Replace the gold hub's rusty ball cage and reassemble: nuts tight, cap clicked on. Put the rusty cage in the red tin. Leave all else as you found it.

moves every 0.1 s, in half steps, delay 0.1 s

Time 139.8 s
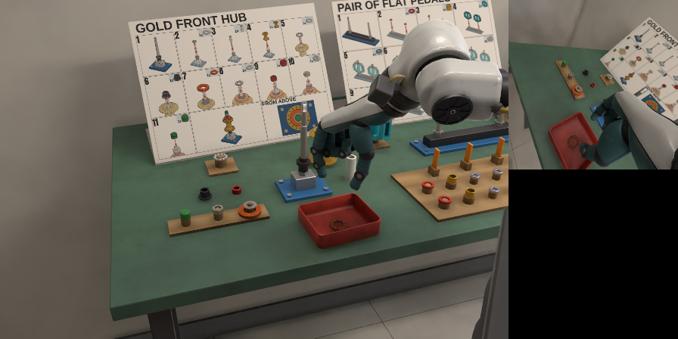C530 R526587407493599493425499566027t515518624i515576626m507544567r490541560l478540554e627545377

R442444562491538509500m500499505l501499504
R428472573492540511500r500501503l500501503
R418488581494540510500r500500502l500500502
R414498582495540512500m500500501l500500501
R415500584497540511500r500499501
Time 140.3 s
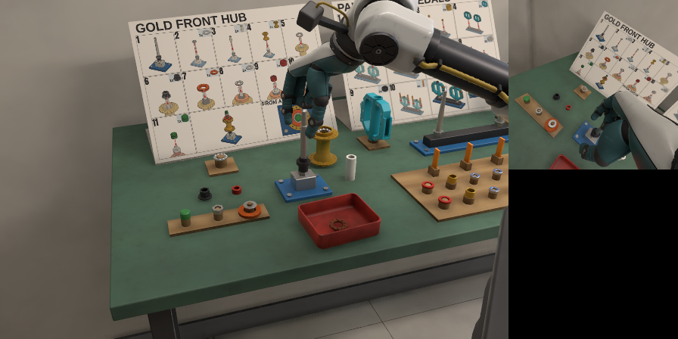C530 R513574422481598489449500586027t515517624i515576626m506543574r490542564l478539559e600559377

R416500586497542513500r500499501
R418500585499542512500
R421508583502542513500
R423520578502542513500
R437546562502540513500
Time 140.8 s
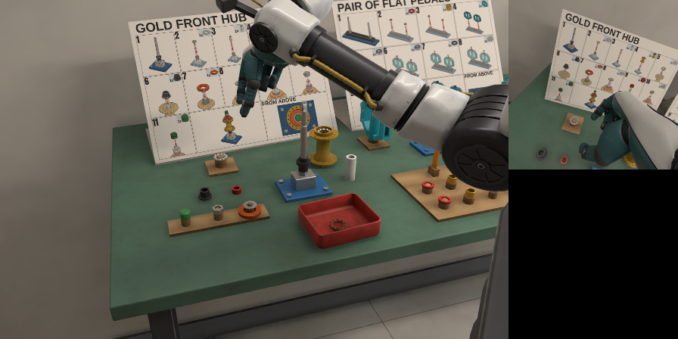C530 R487575448466594495489501599027t515517624i515576626m506543574r490541566l478539560e563559375

R454572546504540512500
R476594524505534511500
R491602505505526509500
R501584497504516507500
R503556496504510503500
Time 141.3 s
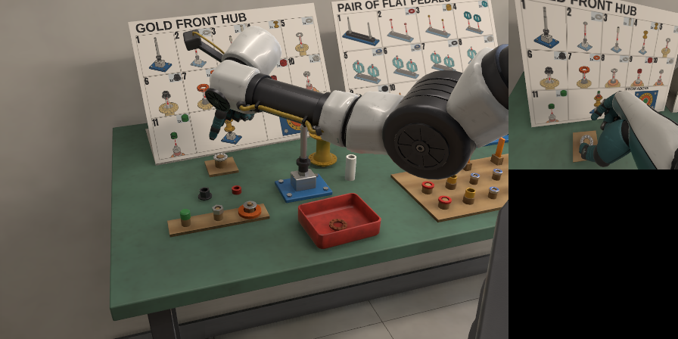C530 R476595460457590508521501598027t515517624i515576626m506543574r490540566l478539560e547554372

R503528496
R502508495
hold
hold
hold
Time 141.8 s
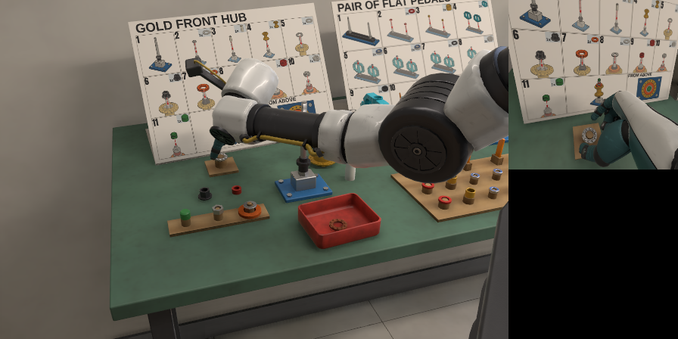C530 R476603460457589512525500597027t515517624i515576626m506543574r490540566l478539560e546554370

hold
hold
R503496496
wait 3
R502504499
R502514499
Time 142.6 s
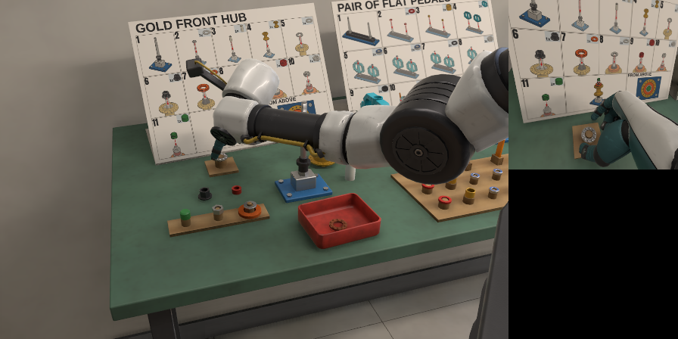C530 R477603460457589512525500597027t515517624i515576626m506543574r490540566l478539560e546554370

R501518497501500502500
R501518497
R501510497
hold
hold
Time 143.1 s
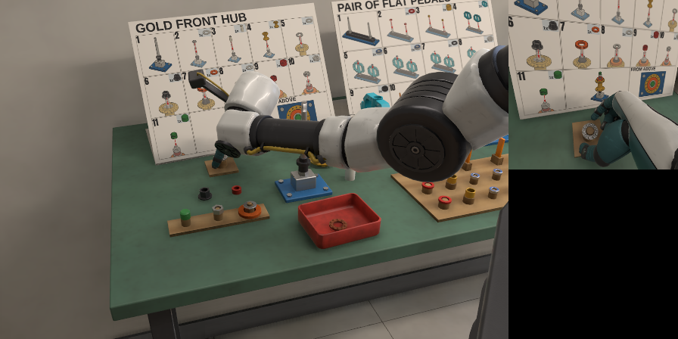C530 R477608460456589512525500597027t515517624i515576626m506543574r490540566l478539560e545553371

hold
Rt500511500i500489500
Rt500504500i500496500m500500499
Rt500503500i500496500m499500500
Rt500504500i500495500m499500500
Rt500504500
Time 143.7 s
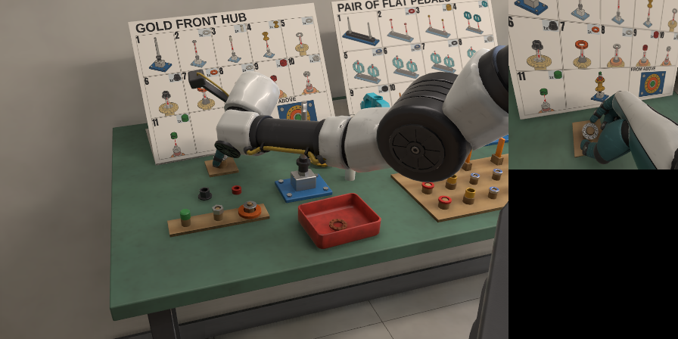C530 R477608460456589512525500597019t515523624i515570626m506543574r490540566l478539560e545553371

Rt500504500
Rt500501500i500496499m501500500
R501494497t500506499i500492498m501500499r500500499l501500499
R502484499t501510497i501488496m501500497r500500497l501500497
R502470499t501512497
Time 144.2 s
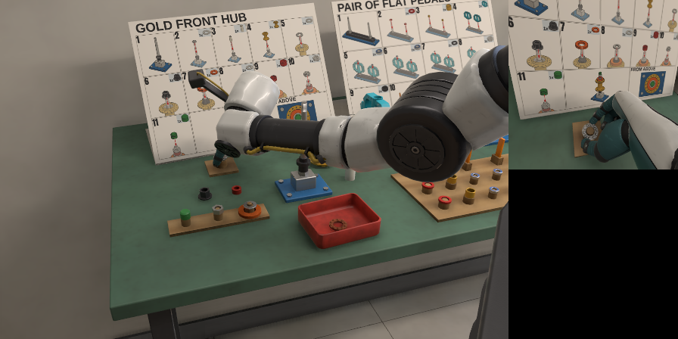C530 R477607460456589512525500597014t515525625i515565626m507543573r490540565l479539559e545553371

R501446497500498500500t501513497i502488497m500500497r500500497l501500497
R500424496m500500497r500500497l501501497
R501394497500496500500m500500497
R504374498500494500500m500500497r500500497l500500498
R516368492500492500500m500500497l500500498
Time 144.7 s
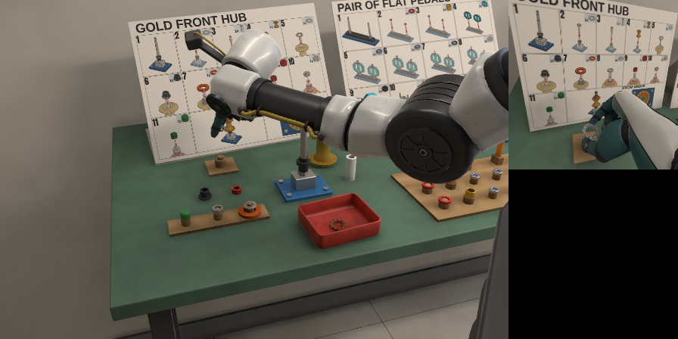C530 R477588460456589511523500597013t515526624i515565626m507543569r490540560l479540554e548554371

R530376480500490500500m500500497r500501497l500500498
R557402466500488500500
R582436453499488498500m500500497l500501499
R603466442499490498500m500501498r499501498l500501499
R614486437500490500500
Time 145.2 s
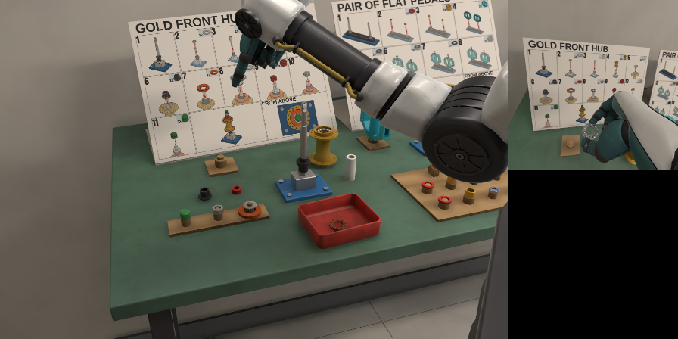C530 R488564453455589507515499599013t515526624i515565626m507543565r490541557l479540552e560557376

R611498436498492501500
R600500442498494501500m500501499r500501499l500501499
R571510454497494499500
R539518471
R513516486
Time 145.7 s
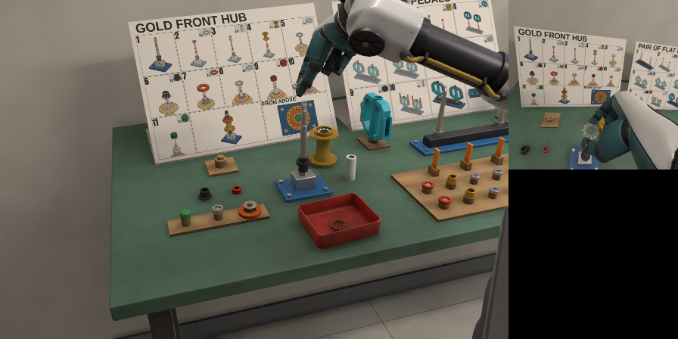C530 R515564439454589505509499600014t515526624i515565626m507545563r490542556l478541551e602555382

hold
hold
hold
hold
hold
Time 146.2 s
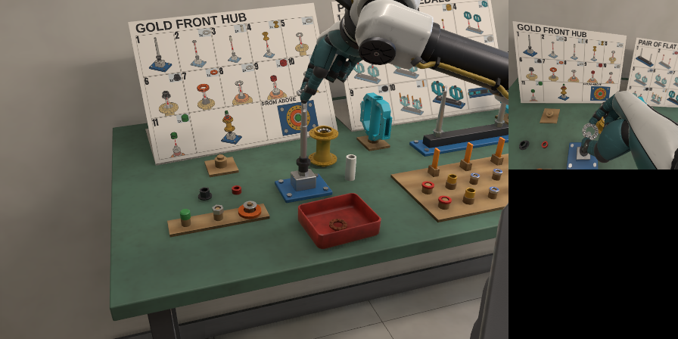C530 R517566437455589503508500600014t515526624i515565626m507545563r490543556l478542551e607553382

hold
R497498499
hold
hold
hold
R499508498
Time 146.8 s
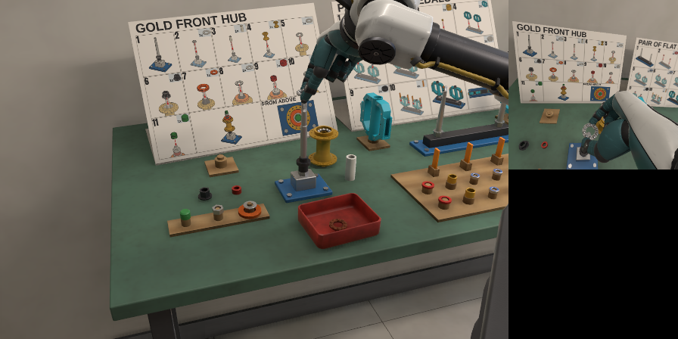C530 R517566437455589503508500600014t515526624i515565626m507545563r490543556l478542551e607553382

R497522499
R497546499
R497566499
R499582498
R499586498
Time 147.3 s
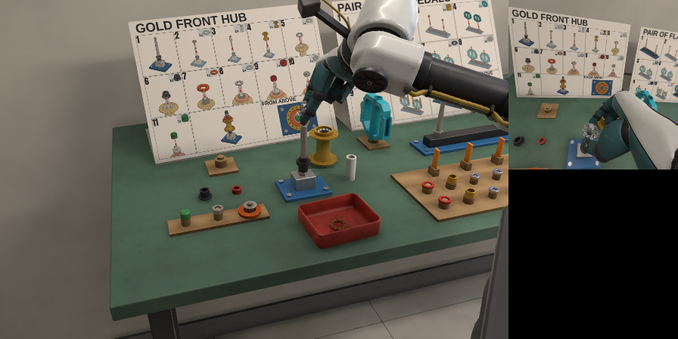C530 R516578438455589503508500600014t515526624i515565626m507545563r490543556l478542551e606558376

R499574498
R499554498
R501540497
R501528497
R499520498
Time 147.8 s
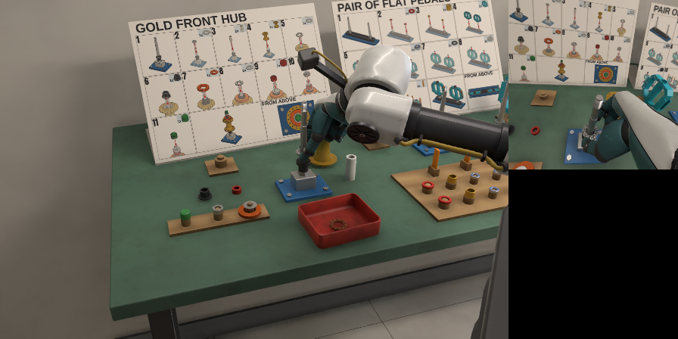C530 R517594438455589503508500600014t515526624i515565626m507545563r490543556l478542551e604565367

R499516498
R499508498
hold
R499500498
hold
Rt500509498i501491498
Rt500503499i500497499
Rt500499500i500501500
Rt500497500i500503500
R501498497t500495500i500505500
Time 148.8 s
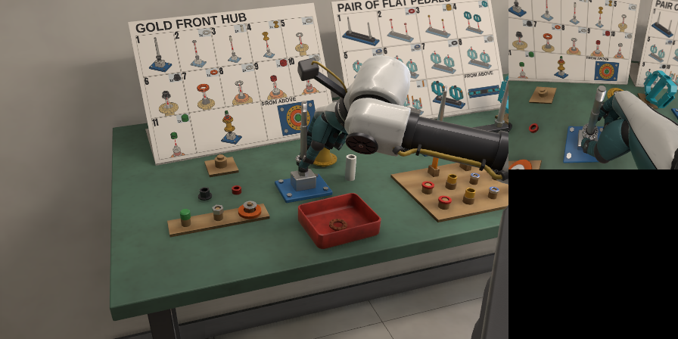C530 R517598437454589504508500600016t515525624i515566626m507545563r490543556l478542551e603566365

R512496496t500493500i500508500m500499505r500500503l500499504
R526492498t500497500i500506500m500498507r500499503l500499503
R549490499502502499500i500503500m499499508r500498507l501498506
R565490505500506496500t500501500m499500506r500499504l500500503
R568490519497522486500m500500504r500499503l500500503
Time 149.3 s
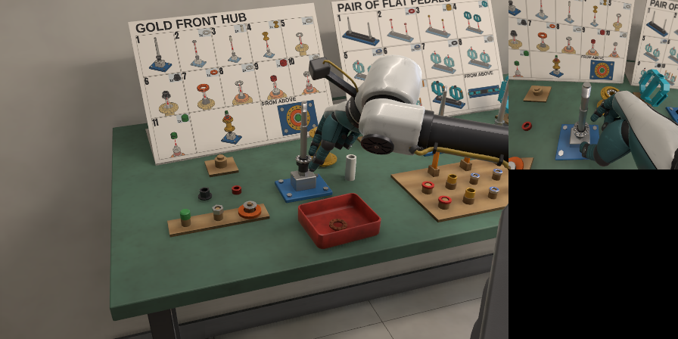C530 R521598437455589504508500600025t515519624i515574626m507543568r490542559l478541554e611562367

R559490532495536478500m500500502r500500502l500500502
R543494532495538478500m500500502r500500502
R528498524494534480500r500500502
R516508514494524485500r500500502l501500501
R509512509497514490500
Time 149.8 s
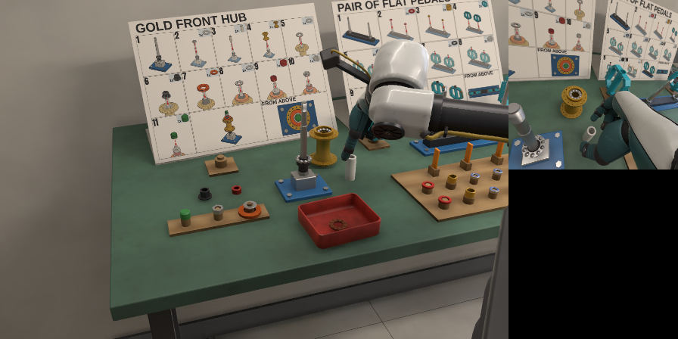C530 R538597444471595510535500594024t515520624i515574626m506543574r490541564l478540558e612558373

R504508503
Rr500500501l500499501
R499498498
hold
R499498498
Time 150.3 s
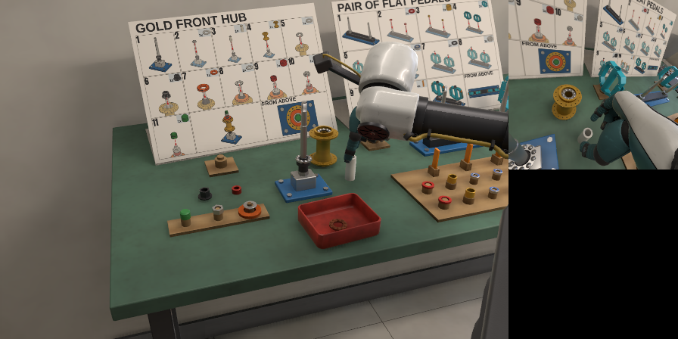C530 R540599446476596511541500591024t515520624i515574626m506543574r490540566l479539560e608560372

R499506498
R497516499
R497522499
R497518499
R499510498
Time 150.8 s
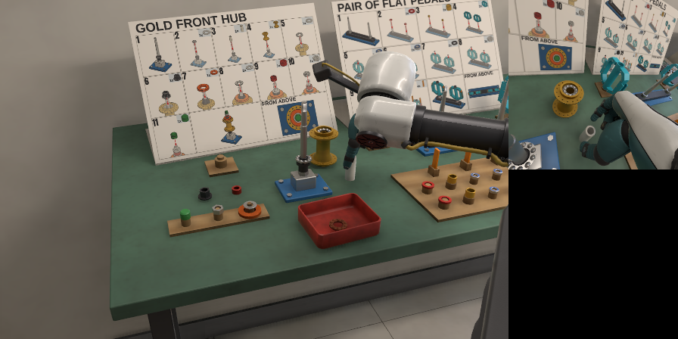C530 R539602446476597511541500591024t515520624i515574626m506543574r490541566l478539560e607562370

hold
hold
hold
Rt500512500i500487500
hold
Rt500512500i501487500
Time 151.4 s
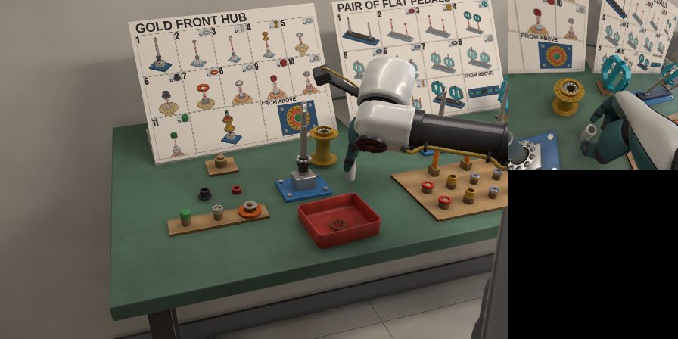C530 R540604446476596511541500591015t515525625i515568626m506543574r490540566l478539560e606562369

Rt500504500
Rt500499500
Rt501504498i501493497m500500499r500500499l500500499
Rt501511497i501488496m500500497r500500497l501500498
Rt502516495i502486495l501501497
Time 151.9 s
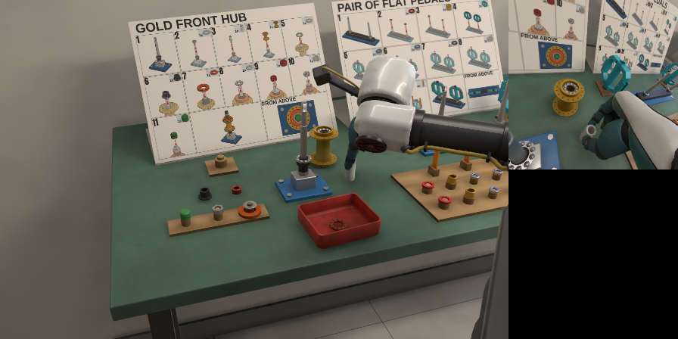C530 R540604446476596511541500591006t515530624i516559625m506544574r490540565l478539559e606562369

R499492498499502498500i502488496m500500497r500500497
R499482498i502486495m500500497r500500497l501501497
R497456499500500500500m500500497r500500497
R499426498500498500500t501514496m500500497r500500497l500500498
R499396498500496500500m500500497r500500497l500500498
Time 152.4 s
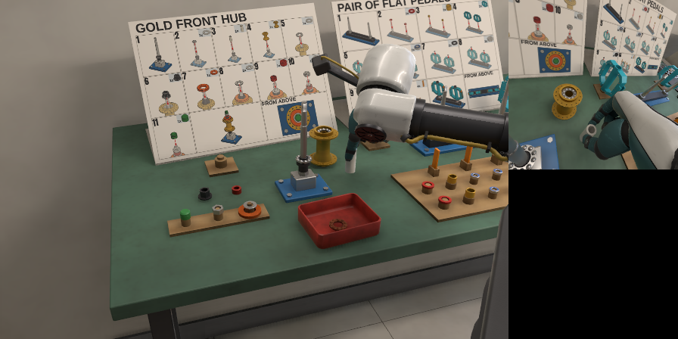C530 R539598446476597511541500591005t515531624i516559625m506544569r490540561l479540555e607561371

R499374498500496500500
R495366496500496500500t501515495m500500497r500501497l500501498
R486366494499494498500
R462382483499488498500m500500497l500501498
R435402475500482500500
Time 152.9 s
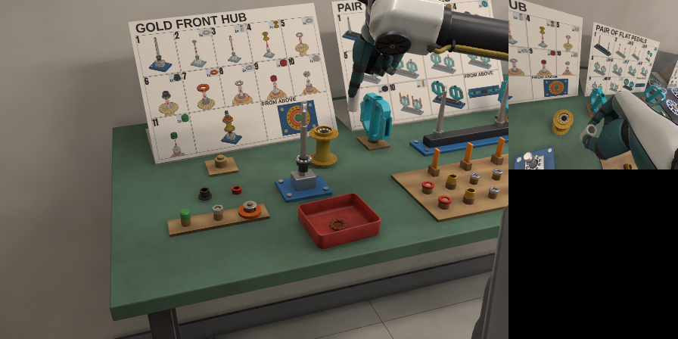C530 R538565445476597510537499593005t515532624i516559625m506544565r490541557l479541552e615541390

R414442468500472500500t502514496m500501498r499501499l500501499
R403472464499462498500
R423500472499466498500
R452516482500478500500
R482514491501488502500
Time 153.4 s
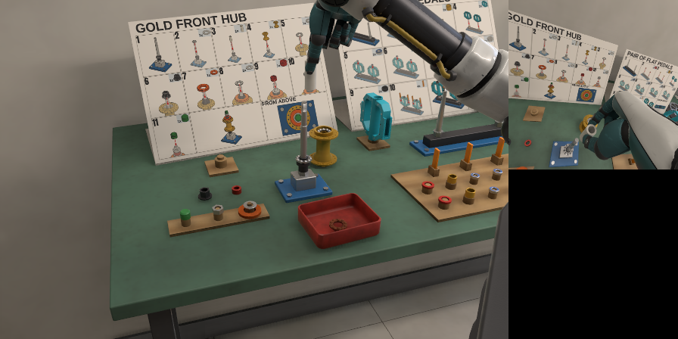C530 R517556438475597503511500599006t515532624i516559625m507545563r490542556l478542551e587556383

R497504495
hold
hold
hold
hold
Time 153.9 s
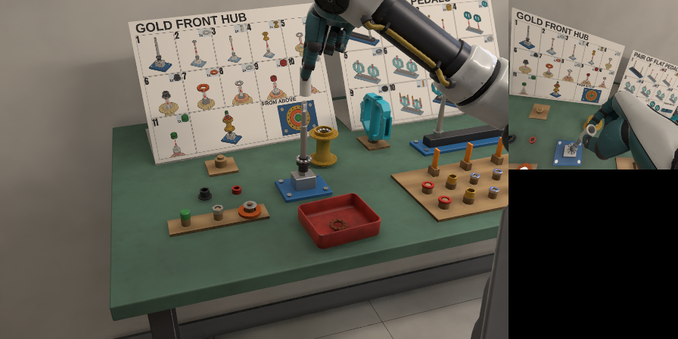C530 R517557437474597502508500600006t515532624i516559625m507545563r490542556l478542551e586558381

hold
R496496497
hold
hold
hold
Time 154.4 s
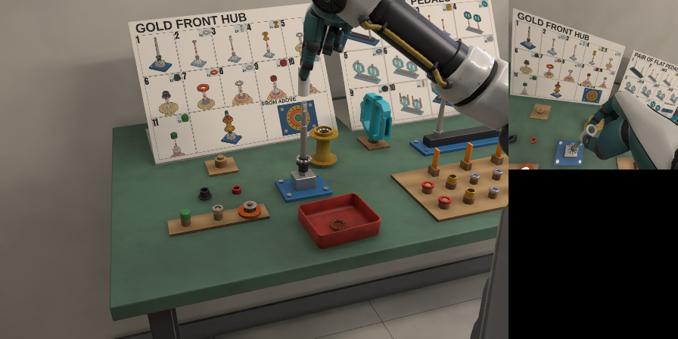C530 R516557437474597502508500600006t515532624i516559625m507545563r490542556l478542551e585558381

R502506499
R503518501
R500532500
R499546498
R498554496
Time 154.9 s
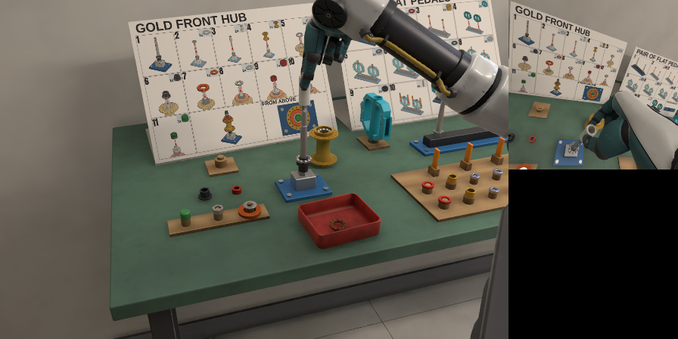C530 R516563438474597502508500600006t515532624i516559625m507545563r490542556l478542551e587559380

R498554496
R499554498
R501554497
R501548497
R501540497
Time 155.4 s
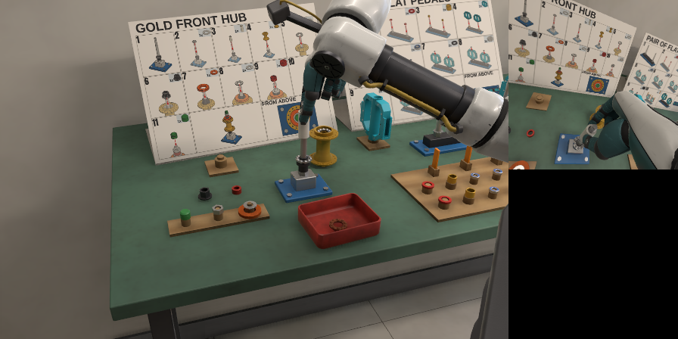C530 R516578437474597502508500600006t515532624i516559625m507545563r490542556l478542551e590563373

R498528496
R498522496
R499518498
R499516498
R499508498
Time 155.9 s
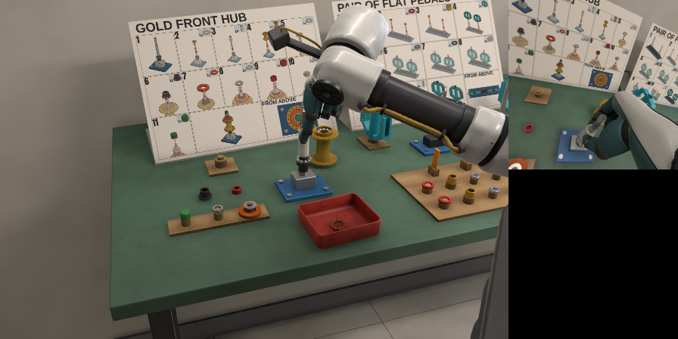C530 R516586437474597502508500600006t515531624i516559625m507545563r490542556l478542551e591566369

hold
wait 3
Rt501511497i502490497r500501500
Rt500504499i500496499
Rt500499500i500501500r500499500
R502498499t500497500i499503500r500499500
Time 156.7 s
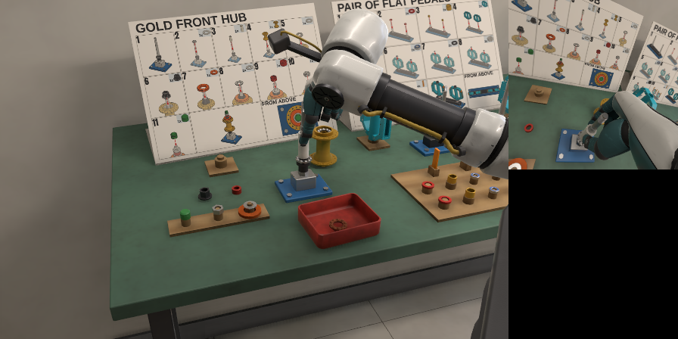C530 R516587437474597502508500600006t515531624i516559626m507545563r490543556l478542551e591566368

R519496497t500495500i499505500
R539494498500502500500t500487500i500515500m500498503r500500503l500498504
R558490508502504504500t500490500i500513500m500499503r500499503l500499503
R568490523503510510500t500495500i500508500m500499508r500499507l501498506
R567498547504524525500l501500503
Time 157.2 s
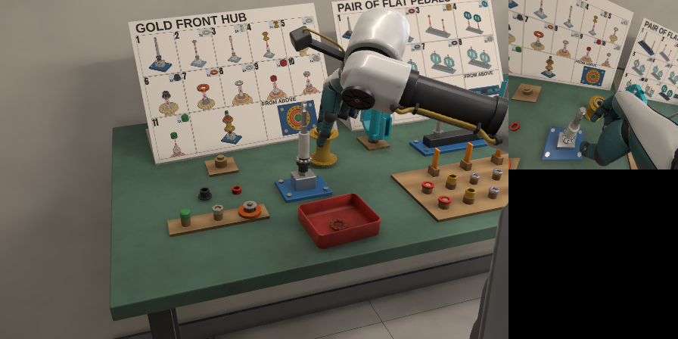C530 R526586439472596504510499599025t515519624i515574626m507544566r490541559l478540554e602561372

R560508564506536538500m500500506l500500503
R545518558508538538500m500500504r500500502l500500502
R532528540511536535500r500500502
R521554523516538535500r500500502
R514576513517540534500l501500501
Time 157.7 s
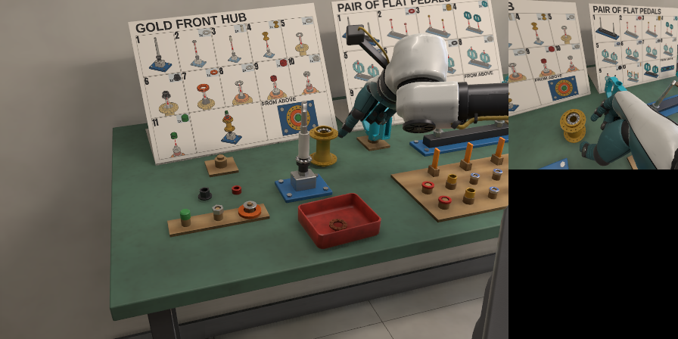C530 R538590453450584520537500593024t515520624i515574626m507543573r490540565l478540558e623547380

R506572504513530525500
R499552498509516513500
R498528496505506506500l500499501
hold
hold
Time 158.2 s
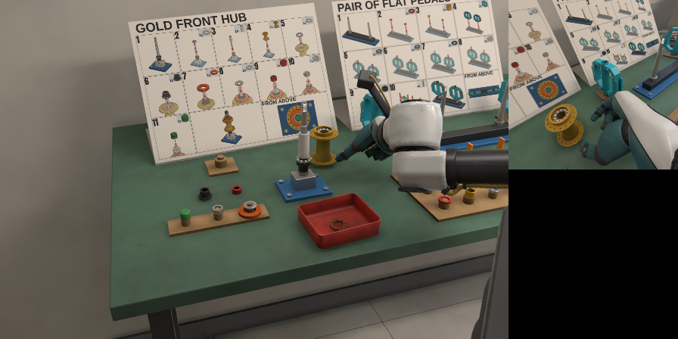C530 R539605455442571540556500583024t515520624i515574626m507543574r490540566l479539560e615561366

hold
R488498506
R474500516
R461500525
R456500527
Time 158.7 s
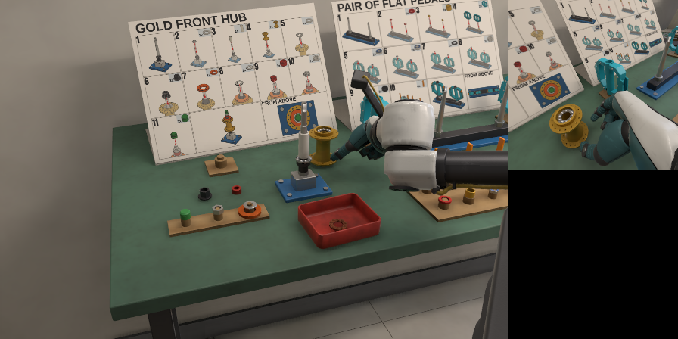C530 R536605457442571540556500583024t515520624i515574626m507543574r490540566l479539560e612562366

R459500526
R469500518
R484498508
hold
hold
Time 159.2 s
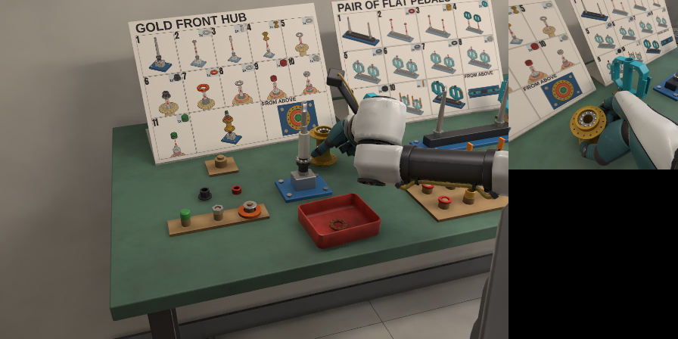C530 R528606463442571540556500583024t515520624i515574626m507543574r490540566l479539560e600565367

hold
hold
hold
R500498500
hold
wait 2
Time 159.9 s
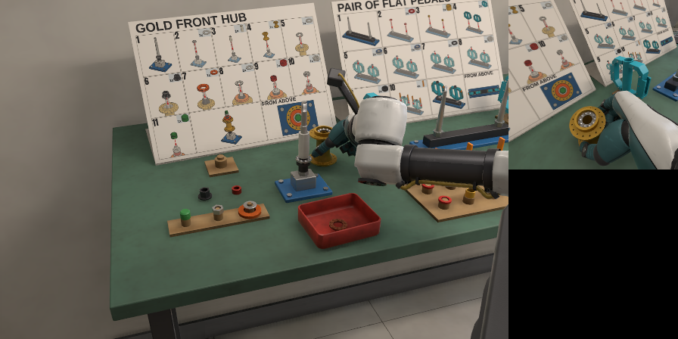C530 R529606463442571540556500583024t515520624i515574626m507543574r490540566l479539560e600565367

Rt500512500i501487500
hold
Rt500512500i500490500
Rt500501500i500496499
Rt500506498i501490497m500500499r500500499l500501499
Rt501513495i502483494m500500497r500500497l501500497
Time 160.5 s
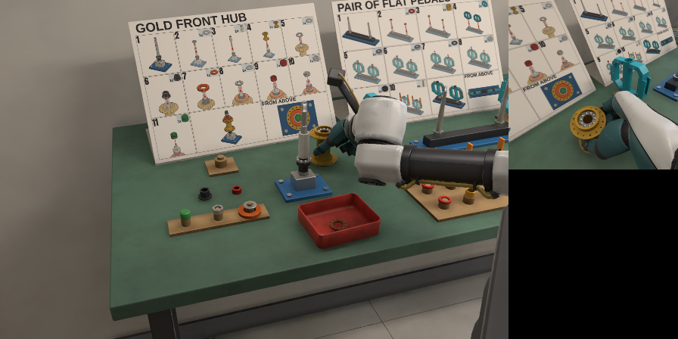C530 R529606463442571540556500583012t515528625i515566627m507543574r490540566l479539560e600565367

Rt502518494i503481493
R499496498i503483494m500500497r500500497l501501497
R499490498t502518495i503483495m500500497r500500497l501501497
R499480498t501518495m500500497
R499460498m500500497r500500497l500500498
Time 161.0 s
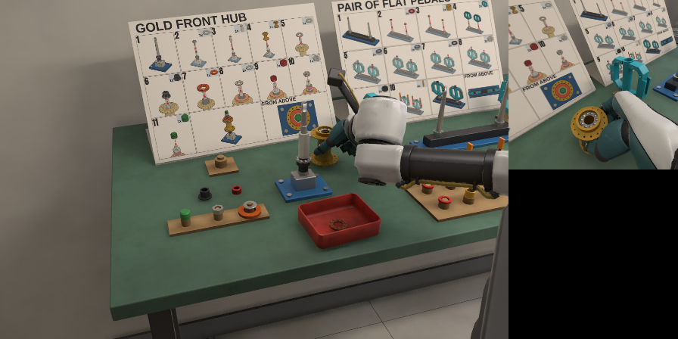C530 R529606463442571540556500583010t515528624i516563625m507544570r490540562l479540556e600565367

R499436498
R501410497m500500497r500501497l500500498
R501388497
R498378496t503517495m500500497r500501498l500501498
R495376496
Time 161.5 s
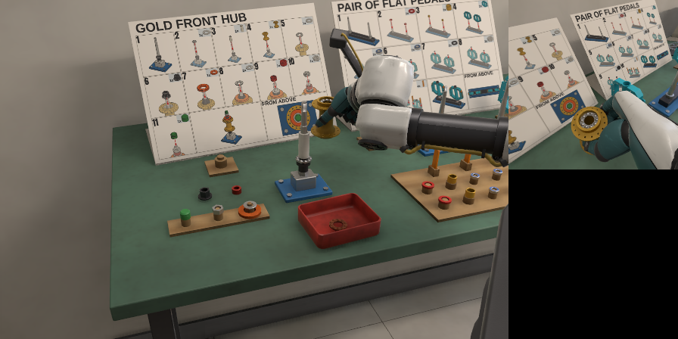C530 R529587463442571540557500582010t514528624i516563626m507544566r490541558l479540553e607559374

R490384480
R483394462i502483494m500501499r500501499l500501499
R472418436
R461444415
R454474407
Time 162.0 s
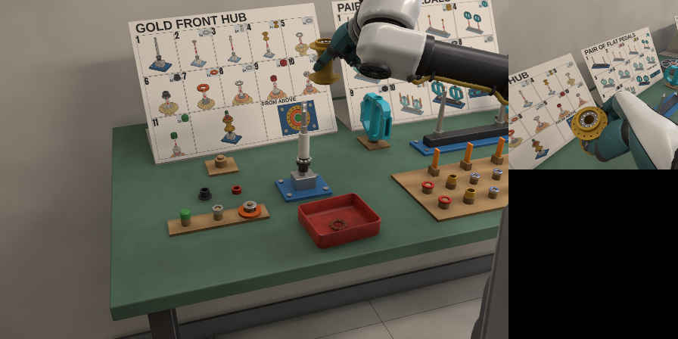C530 R526559455442571540556500583010t515528624i515563626m507544563r490542556l478541551e608552383

R457494412
R470510437
R484518468
R495514489
hold
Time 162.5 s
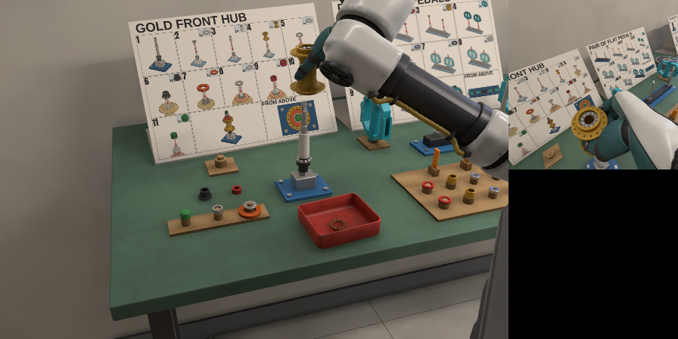C530 R517558437442571540557500582011t515528624i515562626m507545563r490542556l478542551e590568364

hold
hold
hold
hold
R498496496
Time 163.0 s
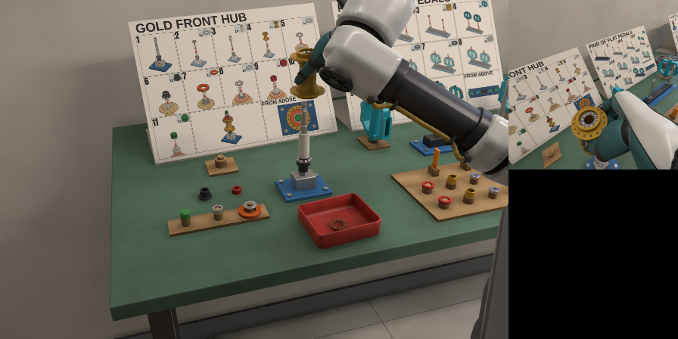C530 R517559437442571540556500583011t515528624i515562626m507545563r490542556l478542551e590568363

R497496495
hold
hold
hold
R496504502502502499500
